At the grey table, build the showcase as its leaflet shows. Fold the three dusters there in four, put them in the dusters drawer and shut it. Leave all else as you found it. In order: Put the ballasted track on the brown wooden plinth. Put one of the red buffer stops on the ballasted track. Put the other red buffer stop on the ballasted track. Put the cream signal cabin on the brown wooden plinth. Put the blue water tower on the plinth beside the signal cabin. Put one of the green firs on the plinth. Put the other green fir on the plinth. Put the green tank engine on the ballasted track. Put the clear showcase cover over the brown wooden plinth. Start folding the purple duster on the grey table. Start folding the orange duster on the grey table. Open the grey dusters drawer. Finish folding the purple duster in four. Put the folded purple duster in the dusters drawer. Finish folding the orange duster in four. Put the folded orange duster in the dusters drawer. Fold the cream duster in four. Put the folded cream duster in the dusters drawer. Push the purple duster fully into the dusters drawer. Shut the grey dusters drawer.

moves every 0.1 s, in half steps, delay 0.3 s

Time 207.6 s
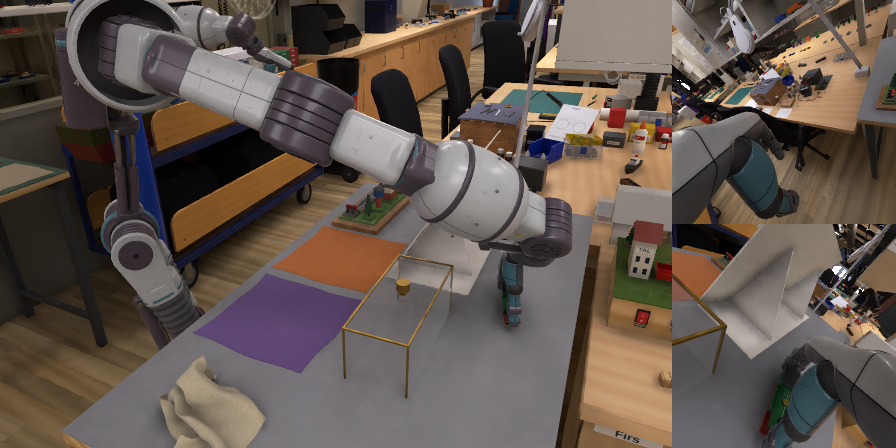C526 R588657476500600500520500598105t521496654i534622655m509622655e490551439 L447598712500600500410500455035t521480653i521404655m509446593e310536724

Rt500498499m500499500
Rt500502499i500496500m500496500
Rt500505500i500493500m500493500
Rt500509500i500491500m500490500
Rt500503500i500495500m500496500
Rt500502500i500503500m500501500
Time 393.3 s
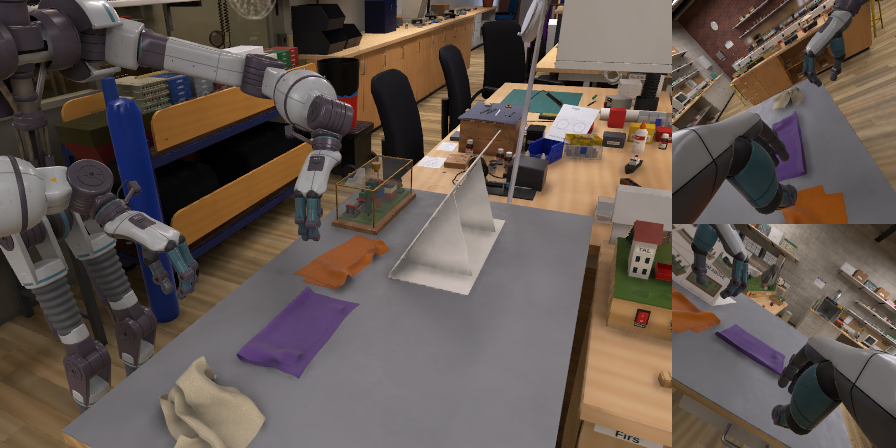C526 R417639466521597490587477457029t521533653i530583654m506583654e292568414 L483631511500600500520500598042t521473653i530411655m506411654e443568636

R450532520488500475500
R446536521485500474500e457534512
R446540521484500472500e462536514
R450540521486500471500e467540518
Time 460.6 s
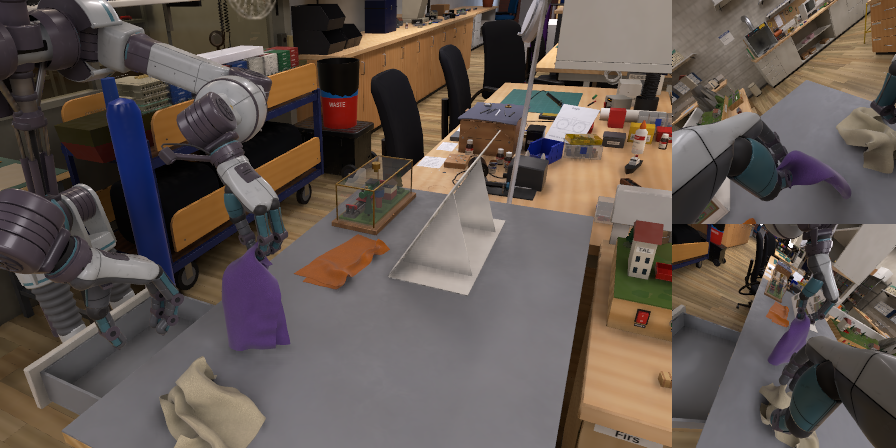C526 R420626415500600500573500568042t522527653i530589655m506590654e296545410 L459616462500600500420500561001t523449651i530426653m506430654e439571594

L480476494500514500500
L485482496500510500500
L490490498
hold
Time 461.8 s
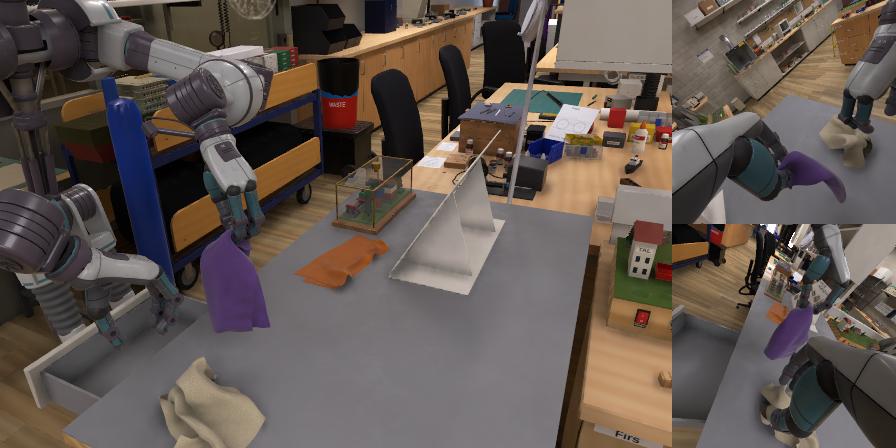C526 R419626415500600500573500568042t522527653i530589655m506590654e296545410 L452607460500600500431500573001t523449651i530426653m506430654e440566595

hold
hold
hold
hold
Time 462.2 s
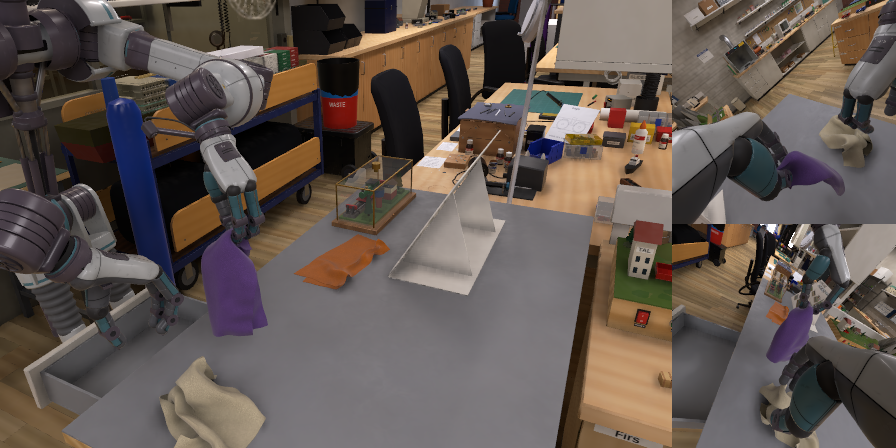C526 R419626415500600500573500568042t522527653i530589655m506590654e296545410 L452607460500600500431500573001t523449651i530426653m506430654e440566595

hold
hold
hold
hold
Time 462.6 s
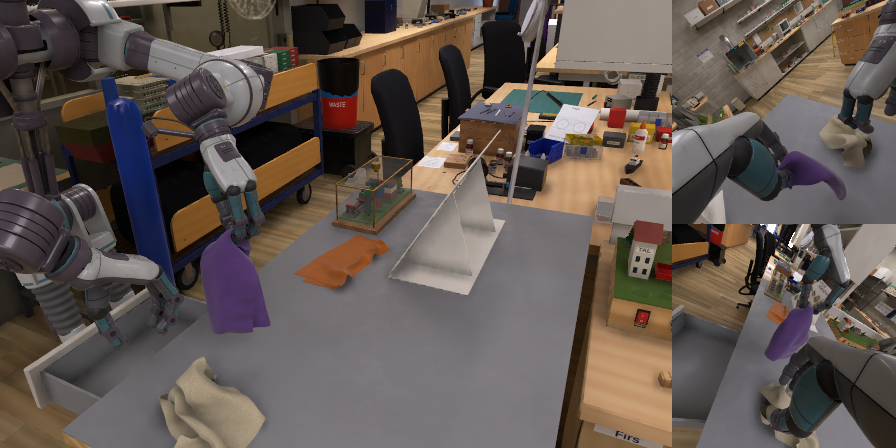C526 R419626415500600500573500568042t522527653i530589655m506590654e296545410 L452607460500600500431500573001t523449651i530426653m506430654e440566595

hold
hold
hold
hold
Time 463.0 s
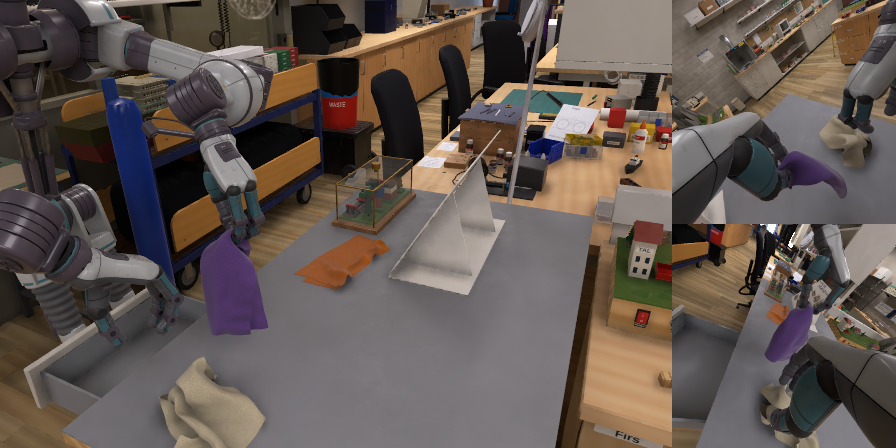C526 R419626415500600500573500568042t522527653i530589655m506590654e296545410 L452607460500600500431500573001t523449651i530426653m506430654e440566595

hold
hold
hold
hold
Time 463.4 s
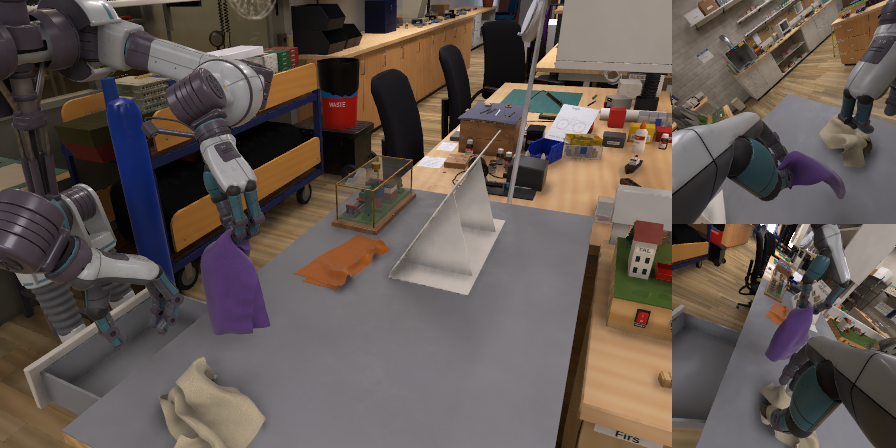C526 R419626415500600500573500568042t522527653i530589655m506590654e296545410 L452607460500600500431500573001t523449651i530426653m506430654e440566595

hold
hold
hold
hold
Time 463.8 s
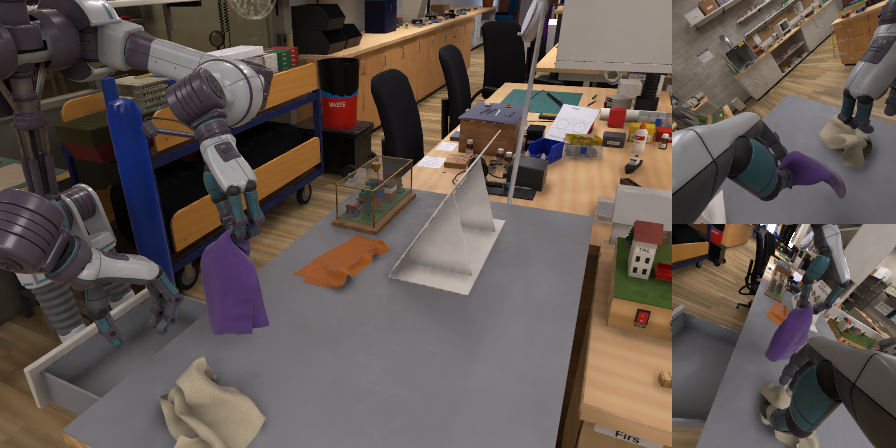C526 R419626415500600500573500568042t522527653i530589655m506590654e296545410 L452607460500600500431500573001t523449651i530426653m506430654e440566595

hold
hold
hold
hold
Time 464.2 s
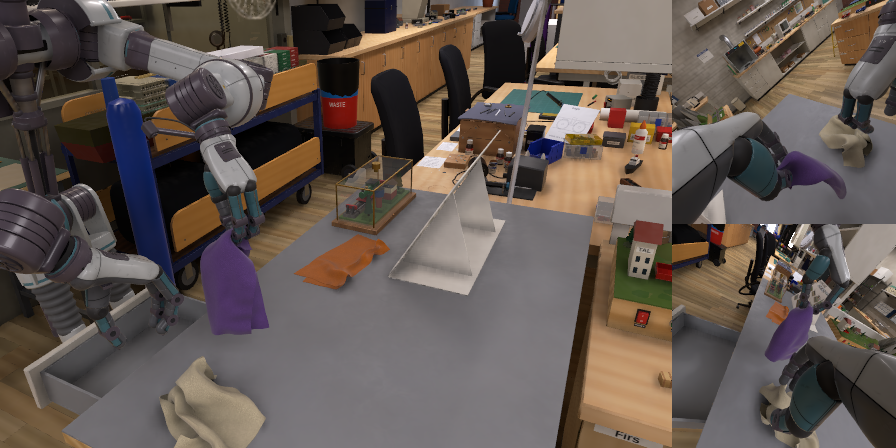C526 R419626415500600500573500568042t522527653i530589655m506590654e296545410 L452607460500600500431500573001t523449651i530426653m506430654e440566595

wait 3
L492504497500502500500
L485508492500506500500
L478512486500510500500
L474514483500514500500
L473520484500516500500
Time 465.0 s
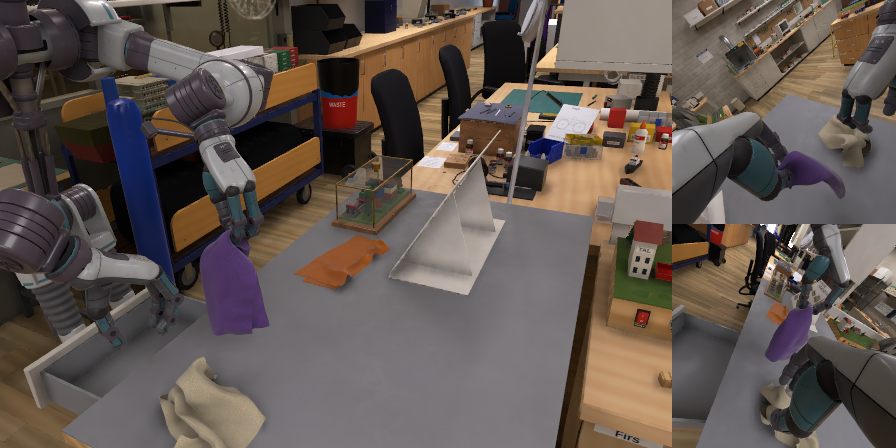C526 R420626415500600500573500568042t522527653i530589655m506590654e296545410 L450608460500600500433500574001t523449651i530426653m506430654e440567594

L475524490498514501500
L488526503498508501500
L501528517
L513528527
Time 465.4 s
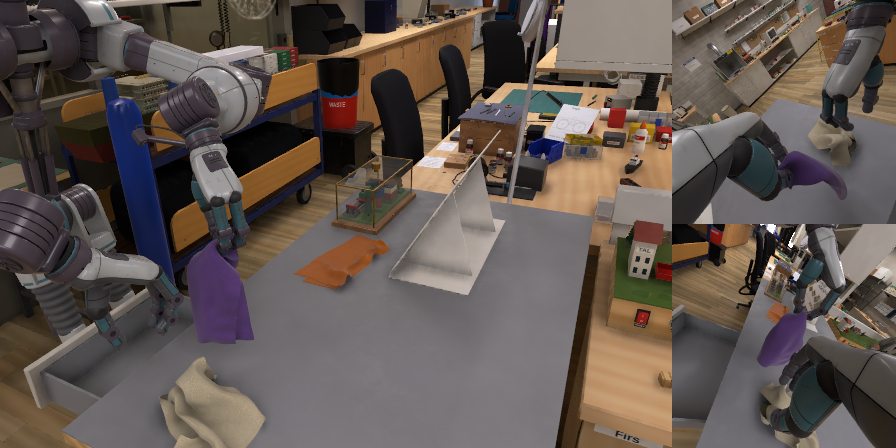C526 R419626415500600500573500568042t522527653i530589655m506590654e296545410 L445612457500600500441500580001t523449651i530426653m506430654e439569593

L515532531e504510531
L515530531500496500500
L517530532500494500500
L516530532500492500500
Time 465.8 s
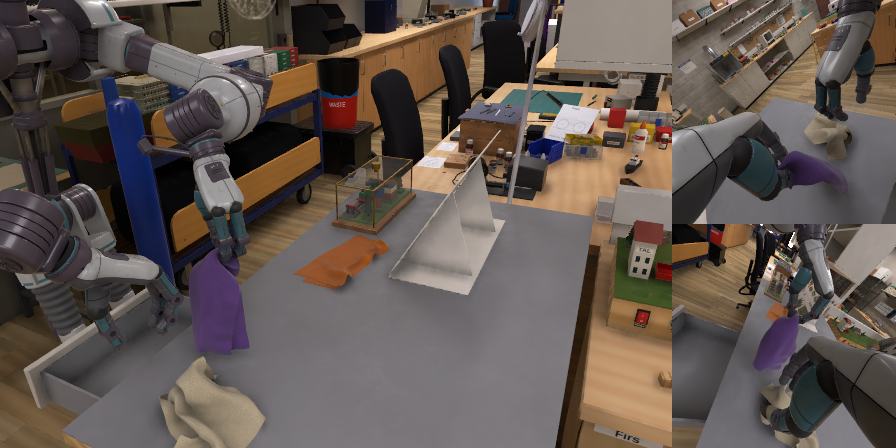C526 R420626415500600500573500568042t522527653i530589655m506590654e296545410 L446618461500600500442500581001t523449651i530426653m506430654e439572598

L517530532500492500500
L517528532500490500500
L516528532500490500500
L516530534502492499500
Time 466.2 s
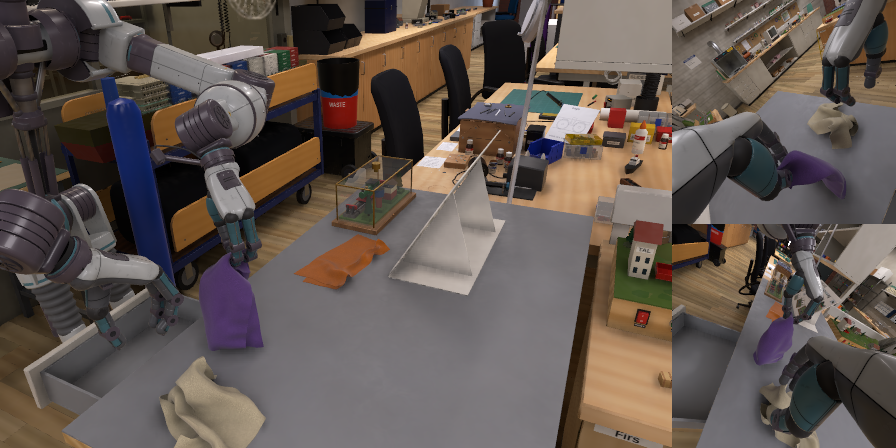C526 R419626415500600500573500568042t522527653i530589655m506590654e296545410 L450624468500600499437500578001t523449651i530426653m506430654e439575604

L516530532502492499500
L517530532500492500500e501508526
L517528532500492500500
L517530532500490500500
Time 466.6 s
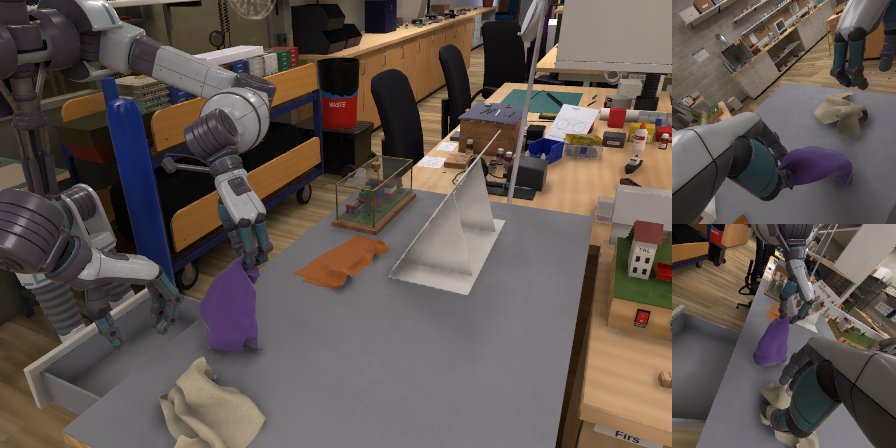C526 R419626415500600500573500568042t522527653i530589655m506590654e296545410 L453630475500600500433500574001t523449651i530426653m506430654e439579610

L515530531500490500500
L516532532500488500500
L515530531500486500500
L514530529500486500500
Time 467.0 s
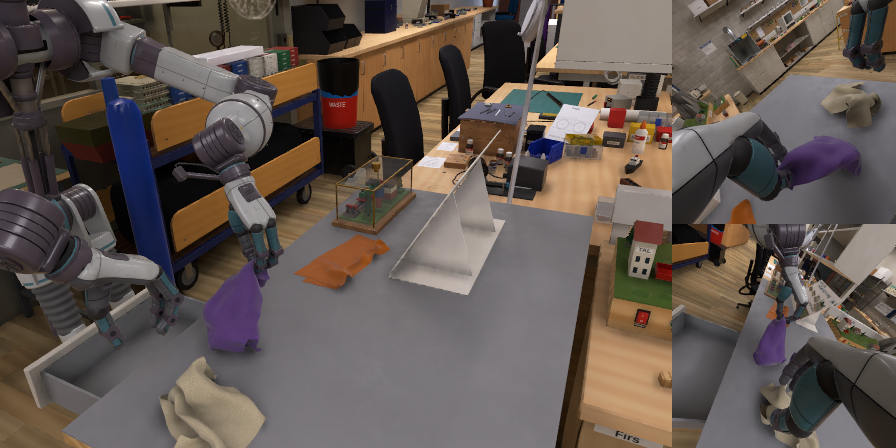C526 R420626415500600500573500568042t522527653i530589655m506590654e296545410 L456636481500600500428500569001t523449651i530426653m506430654e438581616

L516532530500486500500
L516532530502488499500
L516532530502488499500e495510518
L514534529500486500500e495510518
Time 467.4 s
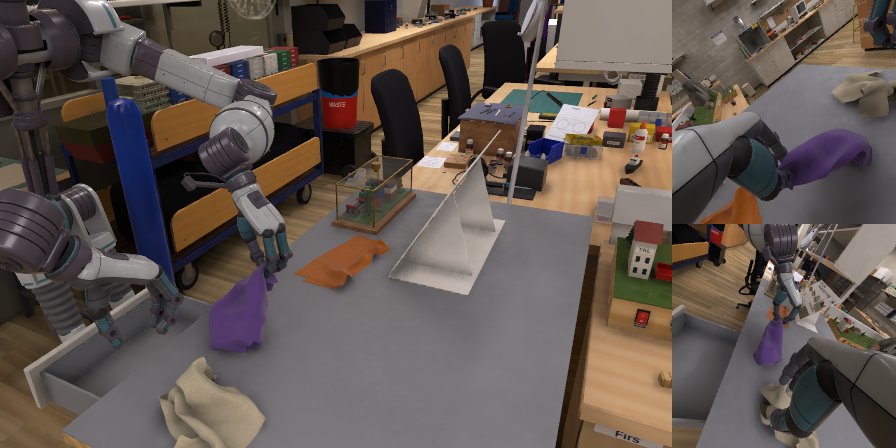C526 R419626415500600500573500568042t522527653i530589655m506590654e296545410 L460643488500600499421500561001t523449651i530426653m506430654e437585620

L515532531500486500500
L515534531500486500500
L516532530500488500500
L513532527500488500500
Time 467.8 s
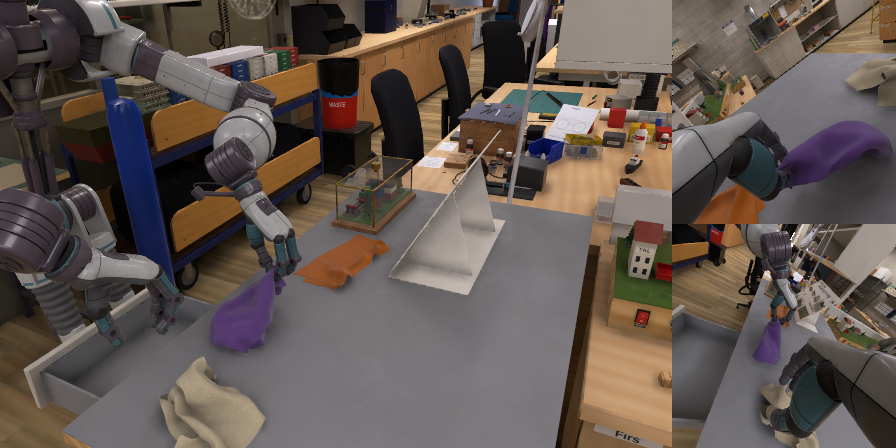C526 R419626415500600500573500568042t522527653i530589655m506590654e296545410 L463649493500600500416500554001t523449651i530426653m506430654e436588624

L511528523500490500500
L509524520500492500500
L508516516502494499500
L503508507
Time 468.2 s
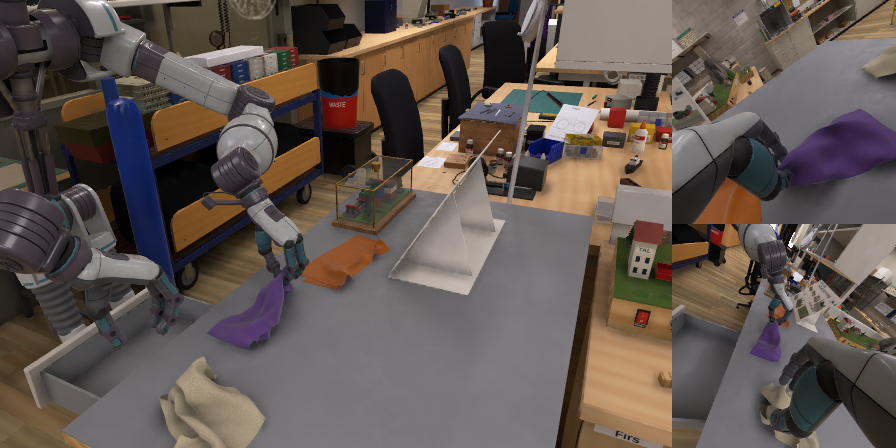C526 R420626415500600500573500568042t522527653i530589655m506590654e296545410 L465655499500600500412500547001t523449651i530426653m506430654e434591628

L501502502
hold
hold
hold
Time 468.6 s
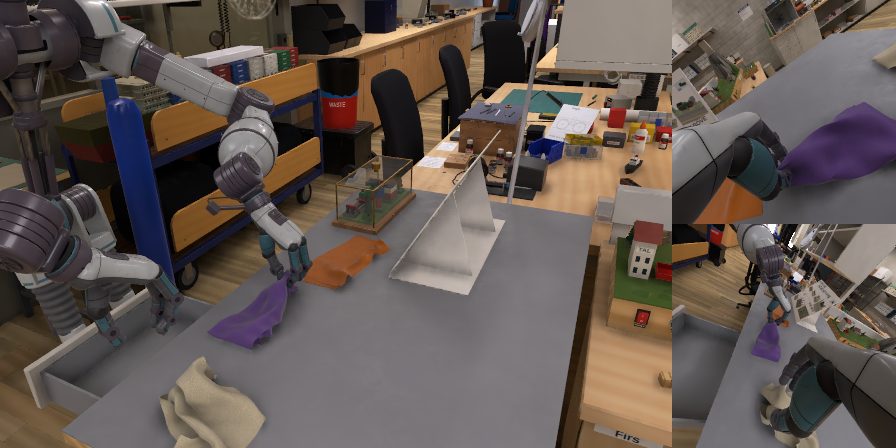C526 R420626415500600500573500568042t522527653i530589655m506590654e296545410 L466658501500600500411500545001t523449651i530426653m506430654e434592628

hold
L503502501
L504504503498500501500
L505506506
L504508509
L503508510
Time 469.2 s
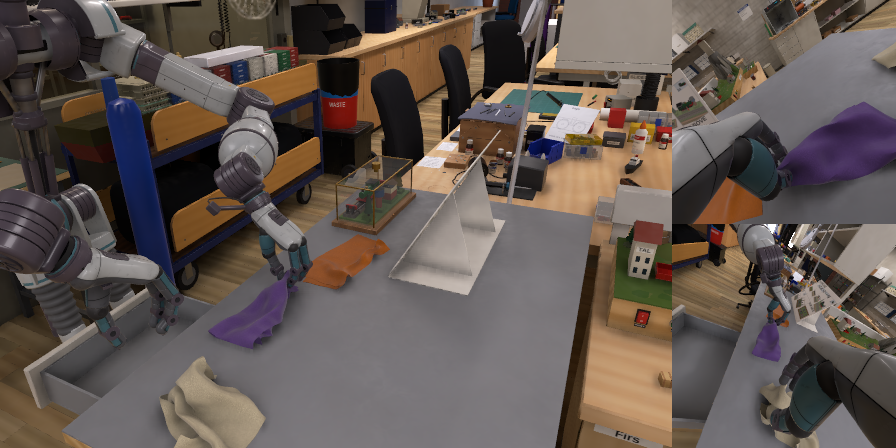C526 R419626415500600500573500568042t522527653i530589655m506590654e296545410 L467658501500600500411500545001t523449651i530426653m506430654e433592629

L497510508
L495510507
L492510506e501500506
L494506505e501498506
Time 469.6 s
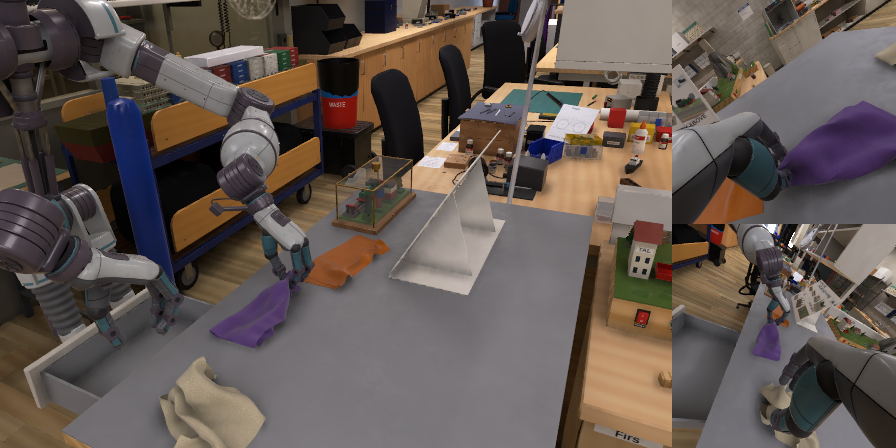C526 R420626415500600500573500568042t522527653i530589655m506590654e296545410 L467659503500600500411500545001t523449651i530426653m506430654e433593631

L495504503e500500504
Le499500503
hold
hold
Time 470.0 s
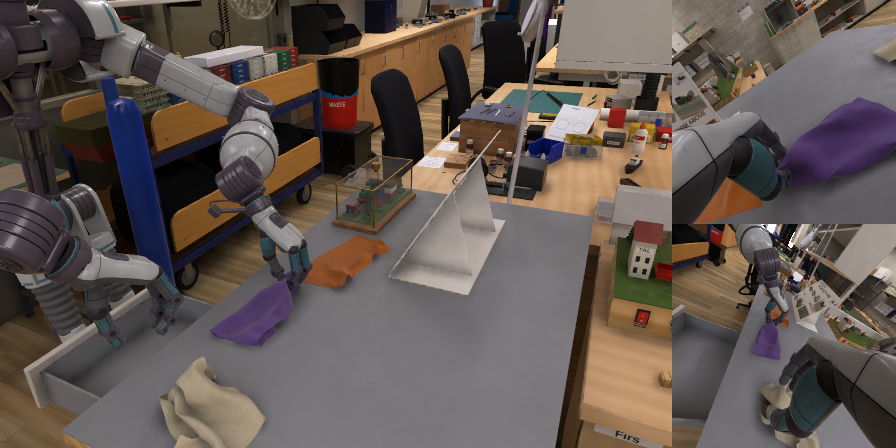C526 R420626415500600500573500568042t522527653i530589655m506590654e296545410 L466661504500600499411500545001t523449651i530426653m506430654e433593632

hold
L501502502
hold
L500504500
L500504500
L500506500
hold
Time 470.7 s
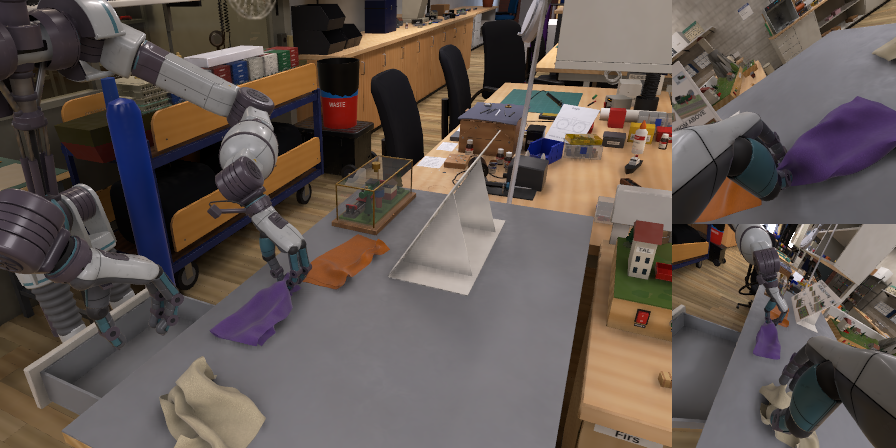C526 R419626415500600500573500568042t522527653i530589655m506590654e296545410 L466661504500600500411500545001t523449651i530426653m506430654e433593632

hold
hold
L500502500
hold
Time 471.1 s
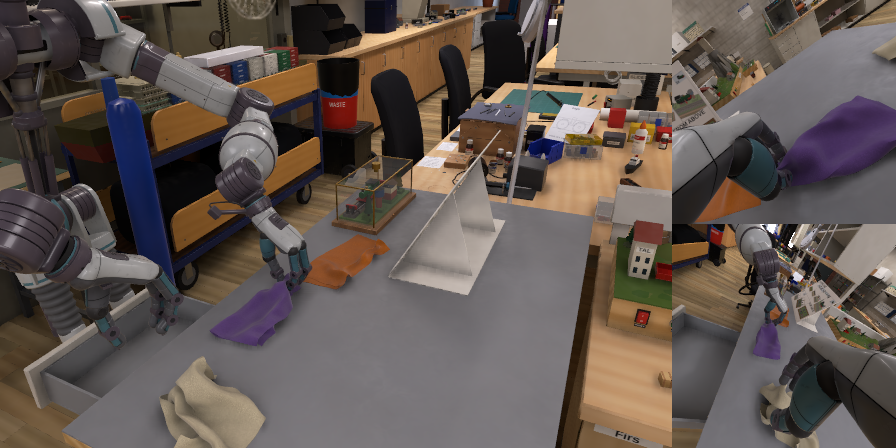C526 R419626415500600500573500568042t522527653i530589655m506590654e296545410 L466662504500600500411500545001t523449651i530426653m506430654e433593632

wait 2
Lt500493497i499504498m500503498
Lt499505500i500496500m500494500
Lt498520502i500487501m500483500
Lt498524503i500484502m500482501
Lt499520502i500485502m500482501
Li500490501m501487501
Li500493500m501491500
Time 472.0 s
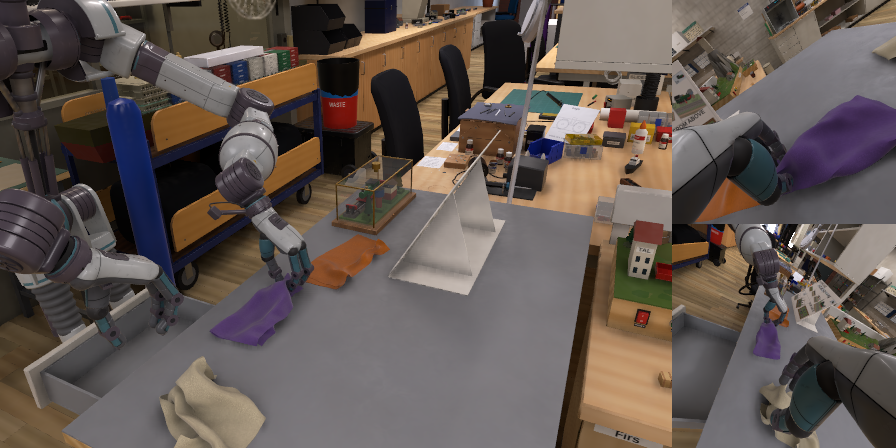C526 R419626415500600500573500568042t522527653i530589655m506590654e296545410 L466662504500600500411500545028t521465653i530415654m506417654e433593632

Lt500501500
Li500498500
Lt500497500i500498500m500497500
Lt501493499i500503500m499501500
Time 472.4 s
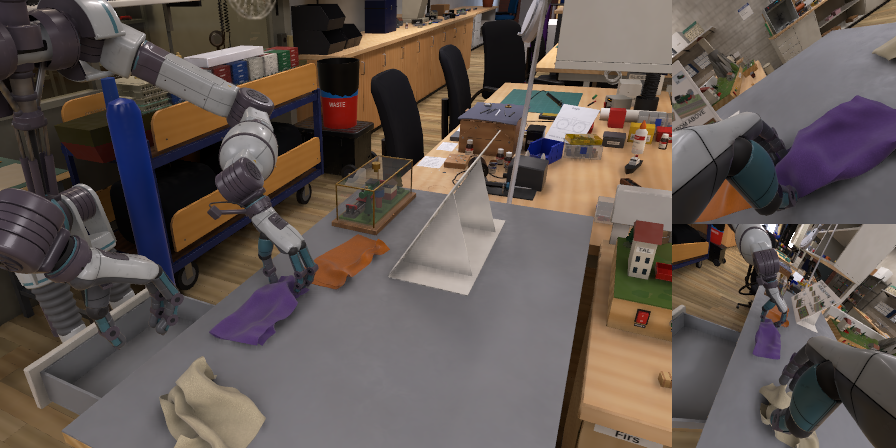C526 R419626415500600500573500568042t522527653i530589655m506590654e296545410 L466662504500600500411500545050t521475653i530405655m506404654e433593632

Lt501488498i500507499m499504500
Lt501485497i500511498m500506499
Lt501489498i500508499
Lt500496500i500503500
Lt500502501m500501501
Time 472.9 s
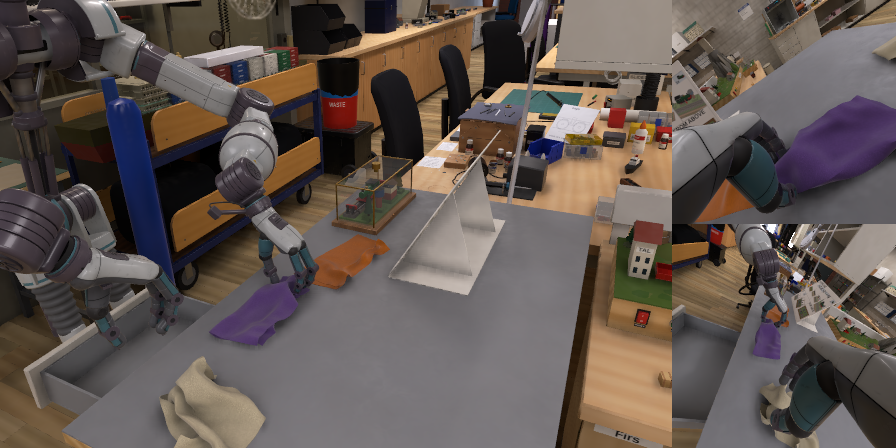C526 R419626415500600500573500568042t522527653i530589655m506590654e296545410 L466662504500600500411500545034t522464652i530411654m506407654e433593632

Lt499504502i500499501m500501501
Lt499504501
Lm500501500
Lm500501500
Lt500501500
Lt500502500i500499500
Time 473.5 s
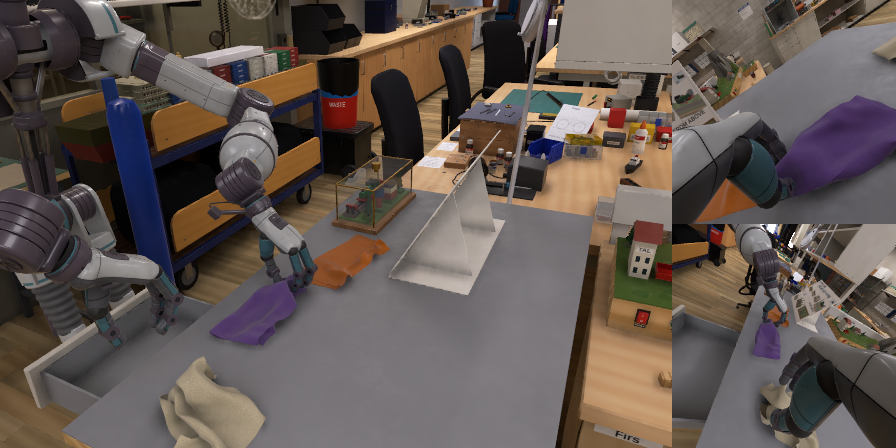C526 R419626415500600500573500568042t522527653i530589655m506590654e296545410 L466662504500600500411500545031t522463652i530413654m506410654e433593632

hold
hold
hold
Li500499500
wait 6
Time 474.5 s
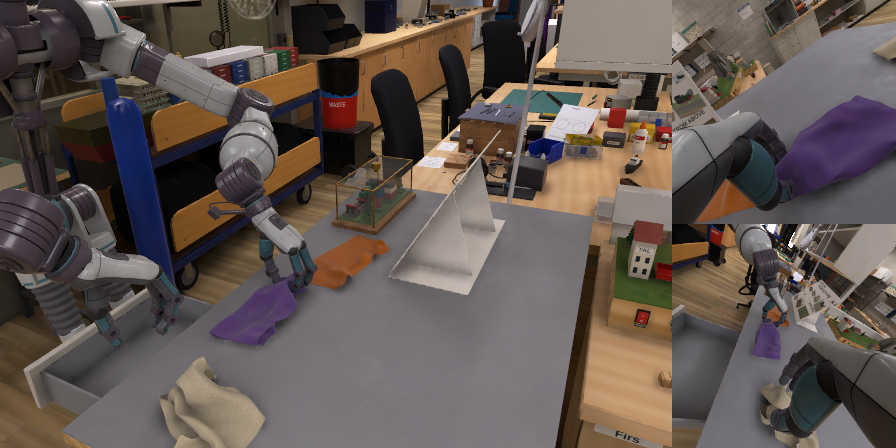C526 R419626415500600500573500568042t522527653i530589655m506590654e296545410 L466662504500600500411500545033t521465652i530413654m506411654e433593632

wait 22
L500502500
L500504500
Lt500501501
L500504500
L500504500500500500500t500503501i500497501m500498501
L500502500t500514501i500488501m500489501
Lt500526501i500478501m500480501
L500502500t500528500i500477500m500480501
Lt500520499i500482499m500482500
Lt500509499i500488498m500487499
Lm500490499
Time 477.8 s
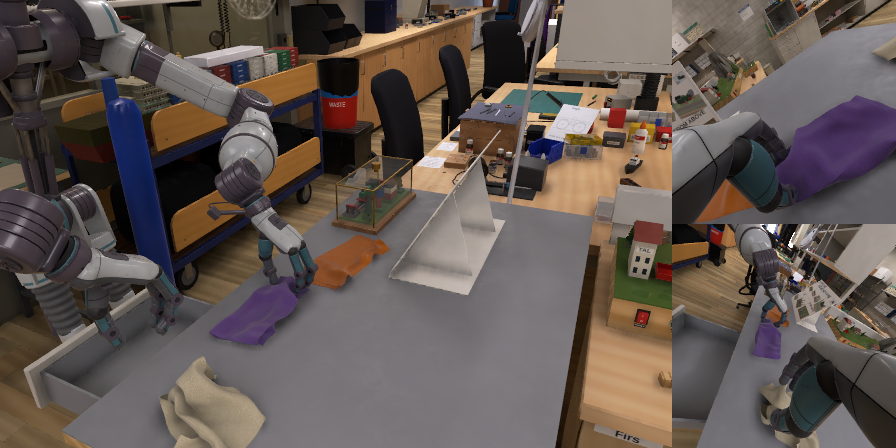C526 R419626415500600500573500568042t522527653i530589655m506590654e296545410 L466662504500600499411501545066t521484655i530397655m506398655e433593632

Li500496499
Li500499500m500498500
Li500503501m499500500
Li500505501m500502500
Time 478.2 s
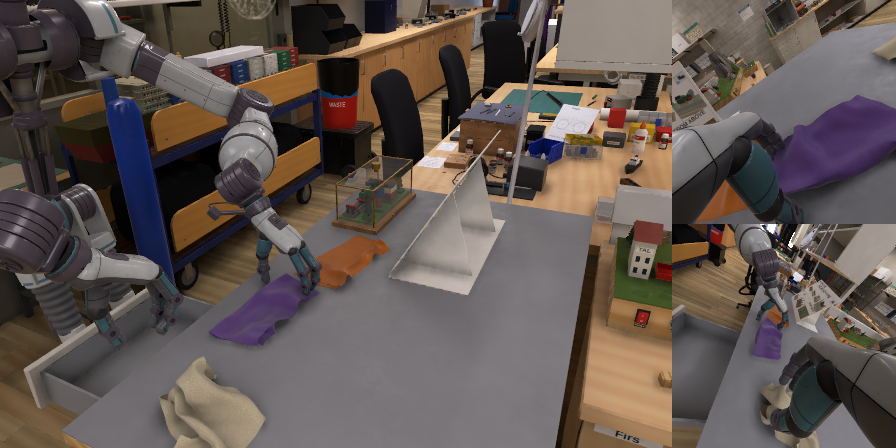C526 R419626415500600500573500568042t522527653i530589655m506590654e296545410 L466662504500600499411500545096t521498653i530382653m506381654e433594632

Li500505501m500503501
Li500504501m500504501
hold
Li500502500m500504500
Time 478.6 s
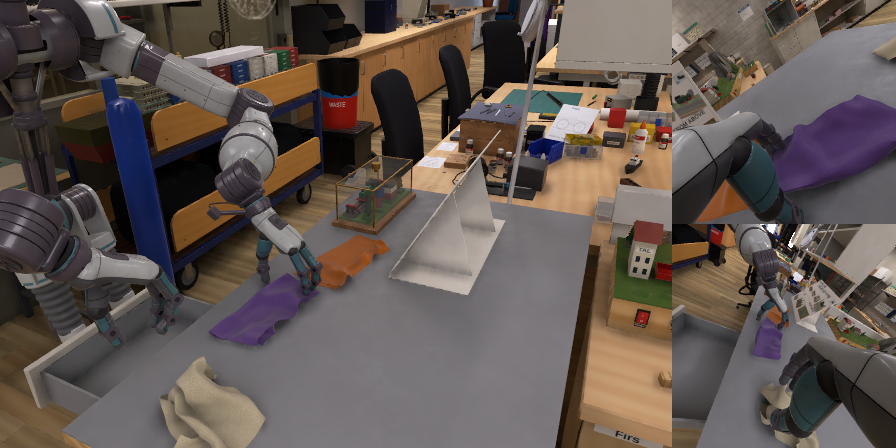C526 R419626415500600500573500568042t522527653i530589655m506590654e296545410 L466662504500600499411500545093t521498653i530386655m506383654e433593632

hold
L500498500500500500500t500501500i500499500m500501500
L500490500i500498500
L500480500i500498500
L500468500m500499500
L500464500i500499500
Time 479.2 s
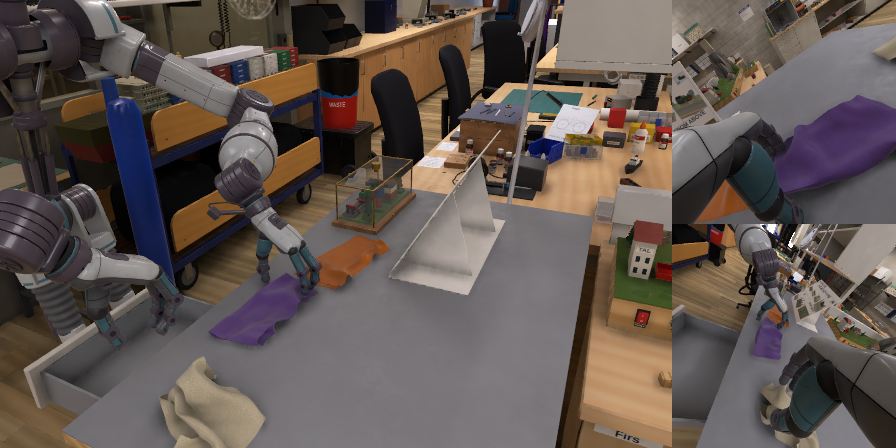C526 R420626415500600500573500568042t522527653i530589655m506590654e296545410 L466661504501600499411501545092t521498653i530386655m506386654e433593632

L499464498
L497468495501506502500t500498500i500502500m500502500
L497474490501518502500t501497500m500502500
L497478490500528500500t501500500i500500499m500501500e513472509
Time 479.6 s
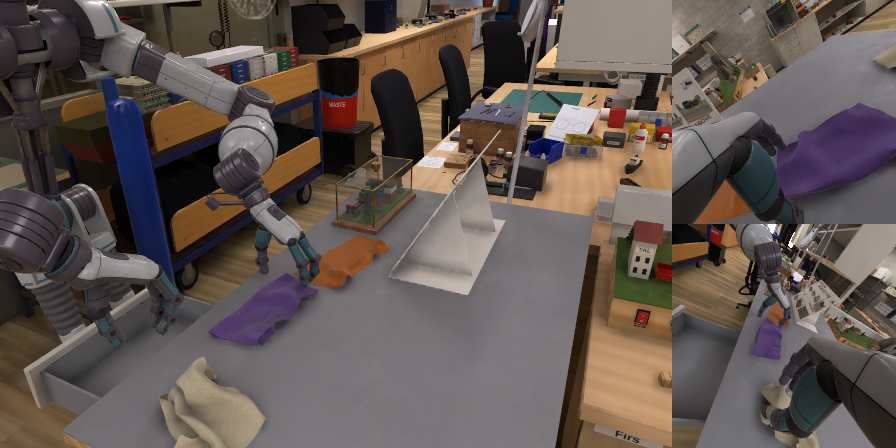C526 R419626415500600500573500568042t522527653i530589655m506590654e296545410 L466654504500600499411501545093t521498653i530385655m506385654e434591632

L495484489500532500500t500498500i500502500m500503500
L494484487500532500500t500496500i500505500m500505500
L494488487500534500500i500506500m500505500
L496490487500534500500t500496500i500505500m500505500
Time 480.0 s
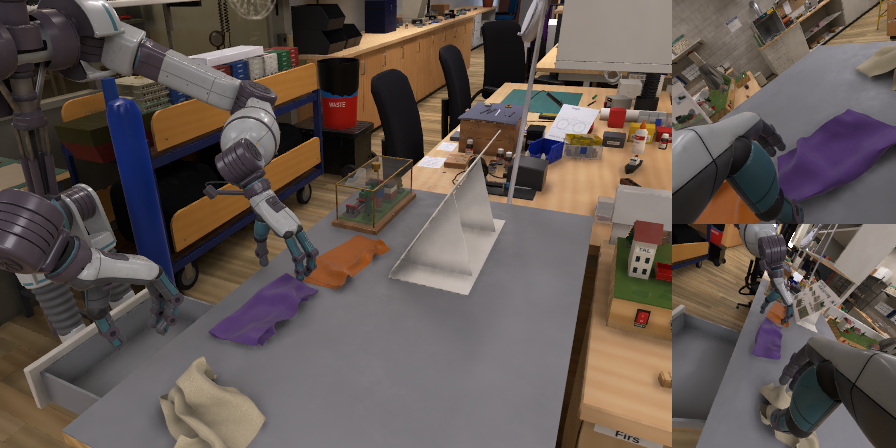C526 R420626415500600500573500568042t522527653i530589655m506590654e296545410 L465650502500600500419500559089t522497653i530387654m506387654e436586634

L496490487500532500500t500496500i500505500m500505500
L495490485499532503500t500496500i500506500m500505500
L496492487499532503500t500496500i500505500m500505500e511476499
L496492487500534500500t500496500i500505500m500505500
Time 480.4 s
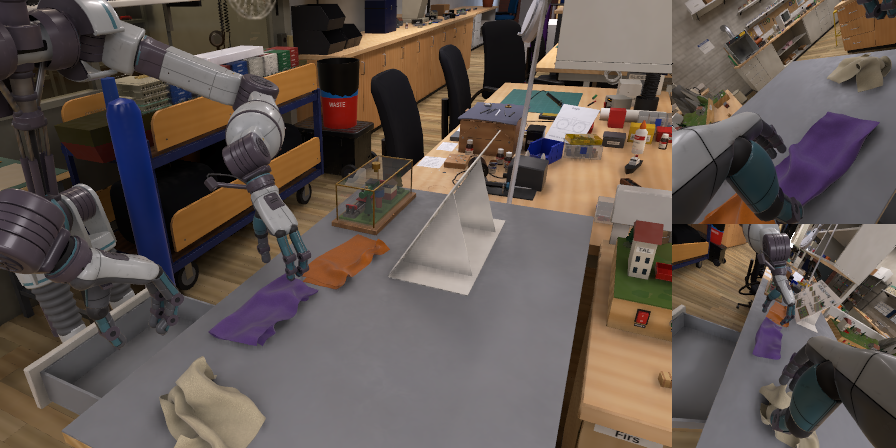C526 R419626415500600500573500568042t522527653i530589655m506590654e296545410 L464647499501600500438500578076t521491653i530395655m506394654e438583634

L495492485500534500500t500496500i500504500m500505500
L493494486501532502500t500496500i500504500m500505500
L495494485499532503500t500496500
L493498486498532501500t500496500i500503500m500503500
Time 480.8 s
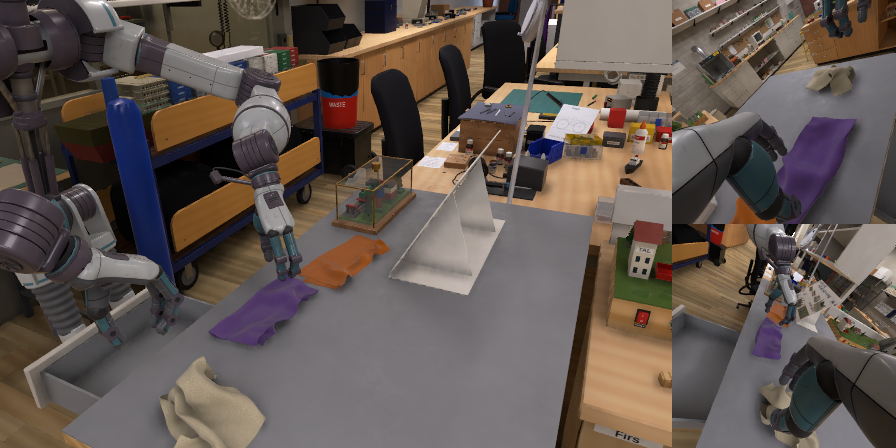C526 R419626415500600500573500568042t522527653i530589655m506590654e296545410 L462646496500600500458500591065t522486653i530401655m506400654e440578634

L493502486500532500500t500496500i500502500
L496502487500532500500t500496500i500502500m500502500
L495500485500534500500i500502500e505488478
L493502486501534502500t500493499i500505499m500503499e504490476
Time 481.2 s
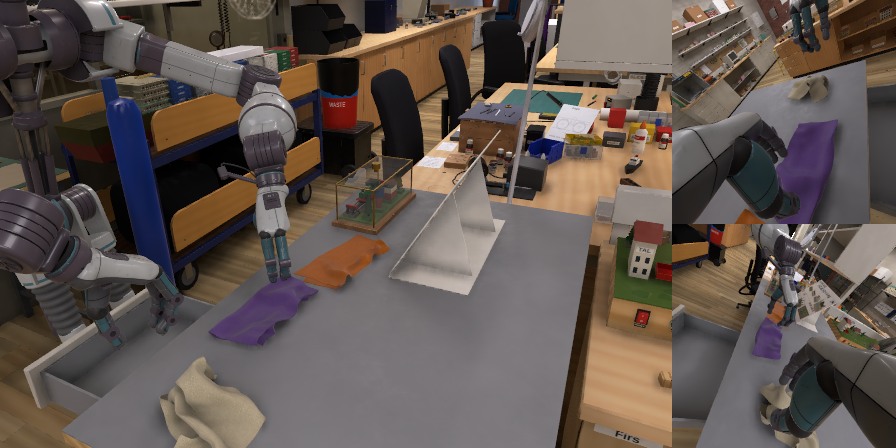C526 R419626415500600500573500568042t522527653i530589655m506590654e296545410 L461645493500600500477500597058t522482653i530404655m506404654e441576631

L493502486501534502500t500498500i500502500m500501500e501496475
L493502486498532501500e499504474
L493502486498532501500t500497500i500502500m500502500
L496500487500532500500t500498500i500502500m500502500
